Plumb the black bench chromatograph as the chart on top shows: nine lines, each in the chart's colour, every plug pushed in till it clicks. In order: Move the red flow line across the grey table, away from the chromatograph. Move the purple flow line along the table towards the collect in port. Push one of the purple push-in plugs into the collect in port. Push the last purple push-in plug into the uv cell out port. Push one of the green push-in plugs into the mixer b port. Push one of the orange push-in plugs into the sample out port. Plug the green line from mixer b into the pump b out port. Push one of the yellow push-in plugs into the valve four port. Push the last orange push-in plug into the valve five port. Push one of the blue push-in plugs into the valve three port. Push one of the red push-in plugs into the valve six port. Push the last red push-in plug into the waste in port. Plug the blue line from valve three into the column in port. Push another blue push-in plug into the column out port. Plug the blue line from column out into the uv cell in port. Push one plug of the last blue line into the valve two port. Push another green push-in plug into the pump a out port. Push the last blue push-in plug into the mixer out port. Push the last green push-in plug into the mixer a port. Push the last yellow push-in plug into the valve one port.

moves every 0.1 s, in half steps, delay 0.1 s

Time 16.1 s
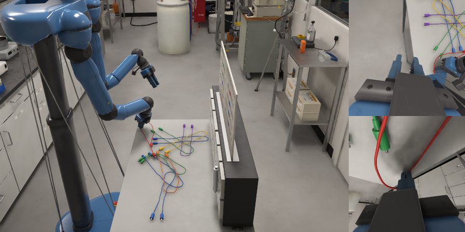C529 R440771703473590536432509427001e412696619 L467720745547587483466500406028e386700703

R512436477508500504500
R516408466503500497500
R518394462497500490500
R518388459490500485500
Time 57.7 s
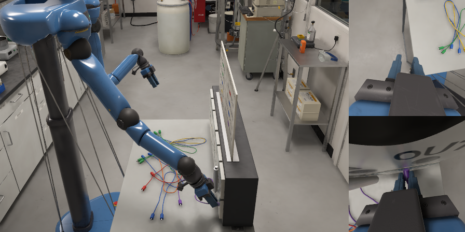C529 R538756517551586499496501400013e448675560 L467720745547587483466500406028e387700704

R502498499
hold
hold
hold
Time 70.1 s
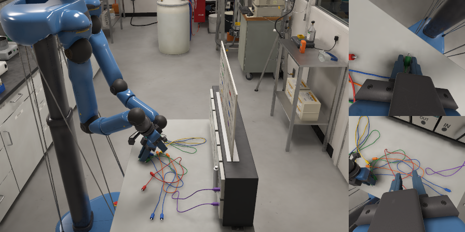C529 R482720570543587525551500414027e396700596 L449771617454586480462501592020e419690676

hold
hold
hold
hold
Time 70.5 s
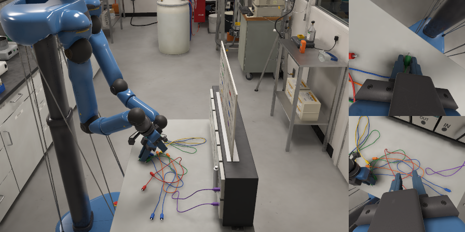C529 R482720570543587525551500414027e396700596 L449771617454586480462501592020e419690676

hold
L501502502500500500480
hold
hold
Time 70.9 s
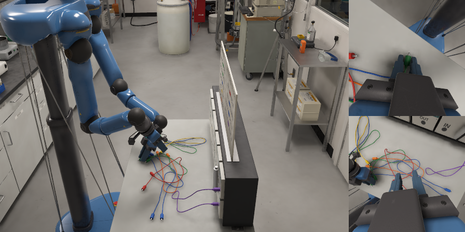C529 R482720570543587525551500414027e396700596 L449771618454586480462501592020e419690676

hold
hold
hold
L500492500
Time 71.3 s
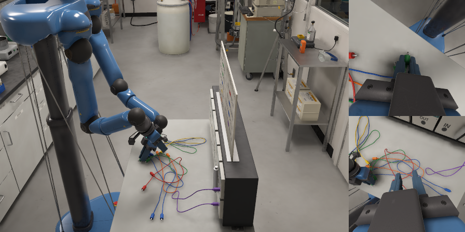C529 R482720570543587525551500414027e396700596 L450771618454586480462501592014e420690676

L502474499500498497500
L511454501505488496500
L529438513512468495500
L549442522519448492500
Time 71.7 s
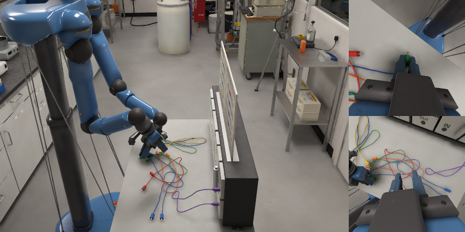C529 R483720570543587525551500414027e396700596 L451765618456587479458500591014e417691678

L564466530522430489500
L575486537522420489500
L578494542520416489500
L580496543515414487500
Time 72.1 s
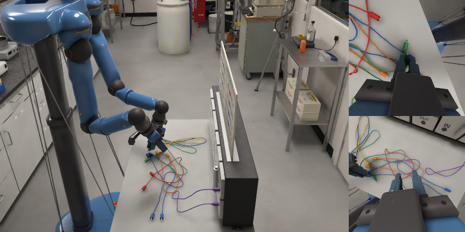C529 R482720570543587525551500414027e396700596 L464757624474594476419493558014e414694684

L579496546513414487500
L579494552510414487500
L580494556505414488500
L581492558501414486500
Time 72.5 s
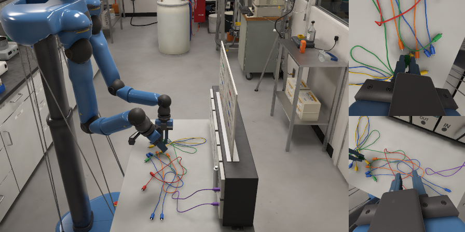C529 R482720570543587525551500414027e396700596 L482756635499597477400498495014e413695688

L582488562499414486500
L583486566494414484500
L583484569490416482500
L585482572489416480500
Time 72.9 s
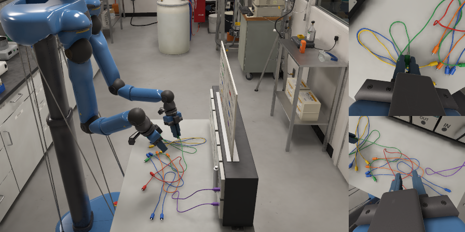C529 R482720570543587525551500414027e396700596 L501753649523596483425507434014e414695691

L592480574485418479500
L600486571482426478500
L604500557485442481500
L596510538490462488500
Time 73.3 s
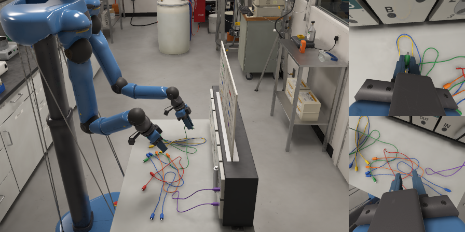C529 R482720570543587525551500414027e396700596 L521750665545589494478504402014e418694693

L568516517496482495500
L538514502
L514506499
L502500499500500500500
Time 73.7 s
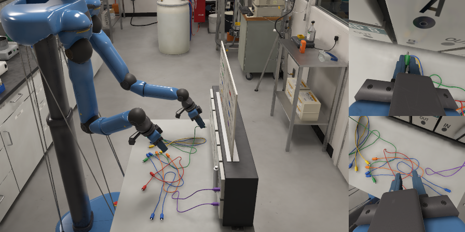C529 R483721570543587525551500414027e396700596 L537753670550586498496500400014e431688691

L497498500
hold
hold
hold
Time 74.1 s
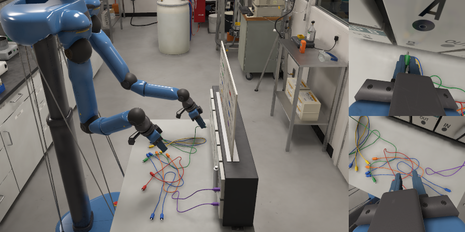C529 R482720570543587525551500414027e396700596 L537753670550586498496500400014e431687691

hold
hold
hold
hold
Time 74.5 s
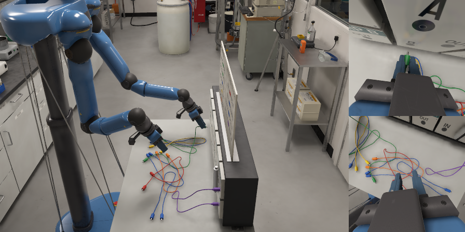C529 R483720570543587525551500414027e396700596 L537753670550586498496500400014e431687691

hold
hold
L509500498501500494500
L517498496500500490500
L517498496498502491500
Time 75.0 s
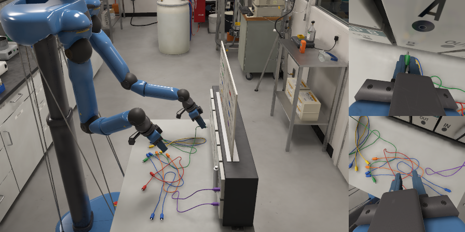C529 R482720570543587525551500414027e396700596 L538753670552586498496500400014e431687691

L517500499
L520500499501500502500
L523498499501498504500
L526496500500500503500
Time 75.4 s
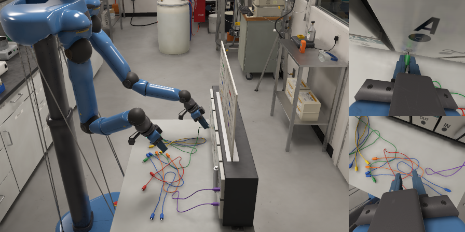C529 R482720570543587525551500414027e396700596 L542753669554584498496500400014e435685691

L533498499498500501500
L528498500500500500500
hold
hold
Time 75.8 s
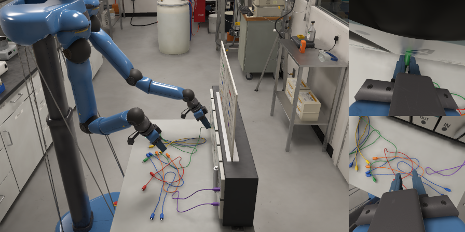C529 R482720570543587525551500414027e396700596 L544753669550586498496500400014e440681690

hold
hold
R506508513500492500500 L510498500
R510514531498480501500 L504498499499500496514
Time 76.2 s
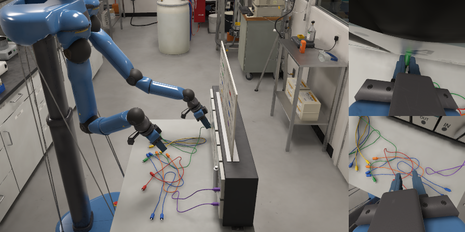C529 R482720570543587525552500414027e396700596 L544753669550586498496500400014e441681690

R509524555497464503500 L502498499500500497500
R507534577495448504500 L502496499
R505546597494434502500 L490486500499500496500
R505552607496424501500 L473472502499500496500
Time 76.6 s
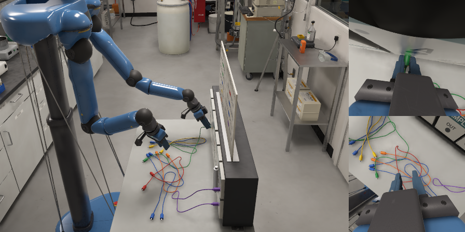C529 R484727585531589535576499435027e397700596 L544752669552586498496500400023e439682690

R504552603498424501500 L442462511500502497500
R504550593500428500479 L421452521
R501554590503426500500 L405454542500506503500
R501562592504420502500 L394458566501512507500
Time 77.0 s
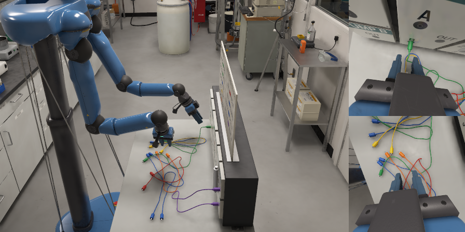C529 R485739607506589545599499488027e402700595 L530743672553585497494500400028e424692693

R502570584506426501500 L392466586501516507500
R503572570507438502500 L395472596501518507500
R501562546506456501500 L398476600502518509500
R502546522503476500500 L399476601502516509500
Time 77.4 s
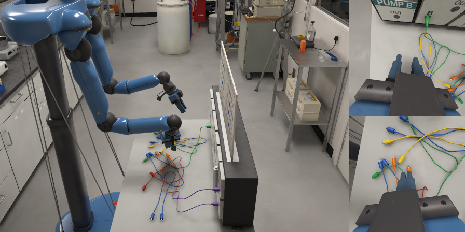C529 R485755624481587545592500539003e415698596 L507735692548587491482500402028e402699702

R499528506 L402474604499514506500
R498510501 L406472606498512504500
L410470608500508503500
R500500500500500500500 L415468611500506500500
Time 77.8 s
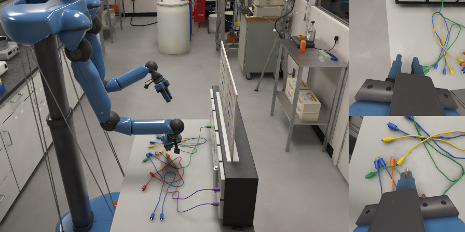C529 R485760626478587544589500545003e419697597 L486729715544589486472498404028e387700703

L424466612499508498500
L434468609501506494500
L449474589503504495500
L466480559502504496500
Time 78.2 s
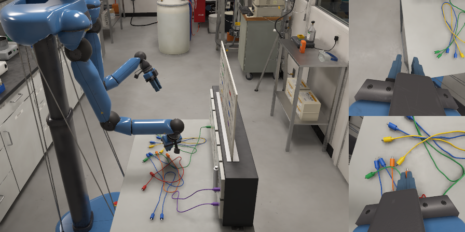C529 R485760626477587544589500545003e419697597 L470722739546587484468499405028e384700702

L481488531
L492496512
hold
hold
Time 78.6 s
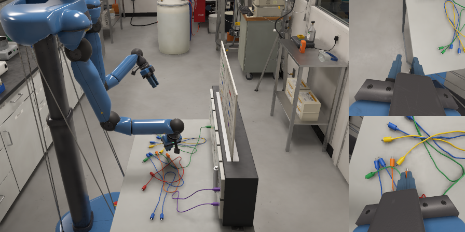C529 R485760626477587544589500545003e419697597 L466720745547587483467500406028e386700703

R500498500500500500517
hold
hold
hold
hold
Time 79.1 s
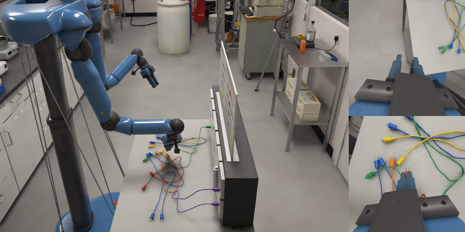C529 R485760626477587544589500545007e419697597 L466720745547587483467500406028e386700703

hold
R500504500
R500516500500502500500
R501528502500504500500
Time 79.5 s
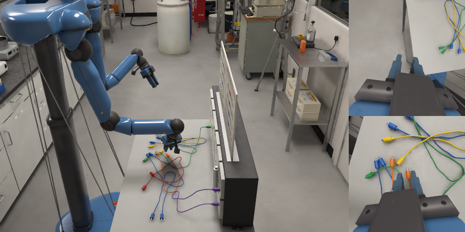C529 R485760626477587544589500545020e419697597 L466720745547587483467500406028e386700703

R501538502502504499500
R500540500
R499532498500502500500
R500522500500502500480
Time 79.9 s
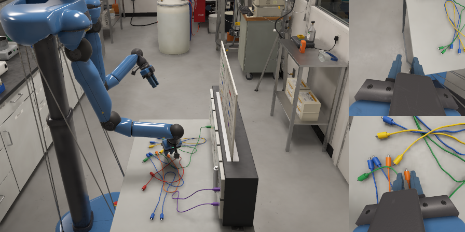C529 R485768626479586546590499543020e420697597 L466720745547587483467500406028e386700703

R500510500500500500500
R500502500
hold
R500494500
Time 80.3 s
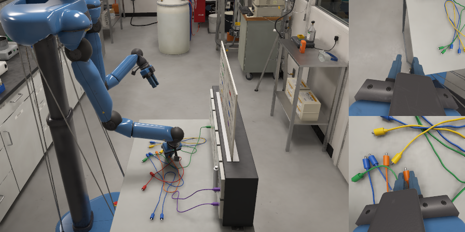C529 R485771626478586546590500543014e421697597 L466720745547587483467500406028e386700703

R500478500
R504458499497506500500
R515440487493526501500
R526434471487546503500
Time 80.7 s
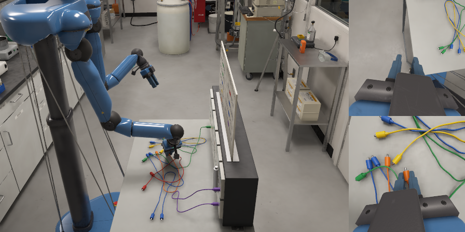C529 R486766626480587545591500541013e420697597 L466720745547587483467500406028e386700703

R537454457483566504500
R546480446480580504500
R550494441483584501500
R549496437486586499500
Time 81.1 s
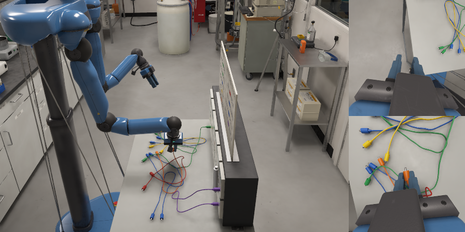C529 R494756617498592539600505494013e415698596 L466720745547587483467500406028e386700703

R549496434491586495500
R550494428494586492500
R548492427498586491500
R550490422501586486500
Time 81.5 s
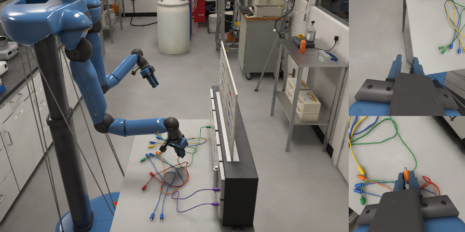C529 R505755602522594525575500433013e412699595 L466720745547587483467500406028e386700703

R555490419504586483500
R560492419508582481500
R578502431508566481500
R586512447506546485500
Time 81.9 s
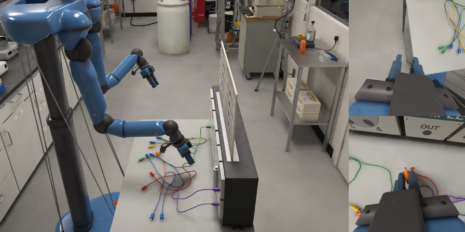C529 R517753584544590506518498402013e413699593 L466720745547587483467500406028e386700703

R572516472502526493500
R548516492502508499500
R523508499
R506500501500500500500
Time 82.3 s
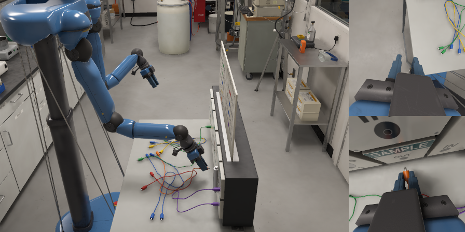C529 R533756577550587498496500400013e425696591 L466720745547587483467500406028e386700703

hold
hold
R498500501
hold
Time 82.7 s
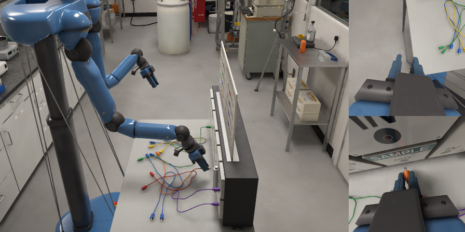C529 R533756577550587498496500400013e426695591 L466720745547587483467500406028e386700703

R506502501
R512500498500498503500
R516498500
R516500500498500501500
